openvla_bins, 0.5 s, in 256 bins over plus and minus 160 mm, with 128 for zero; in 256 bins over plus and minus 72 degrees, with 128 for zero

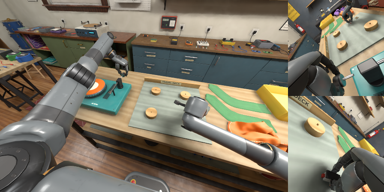R 307 118 565, 17 72 67, 75 -54 39, 2, tips 15 32 123, 24 57 124, 6 44 68, -13 40 59. L -150 -166 720, 4 70 71, -99 -4 10, 12, tips 17 -25 123, 25 -63 125, 6 -45 63, -14 -43 56. Base. Camera 515, 0 -70 -72

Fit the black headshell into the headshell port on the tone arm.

126 97 96 128 127 127 0 128 128 128 128 128 128 128 128 125 128 129 127 128 128 128 128 128 128 0 128 128 128 128 128 128 128 128 128 128 128 128 128 128 128
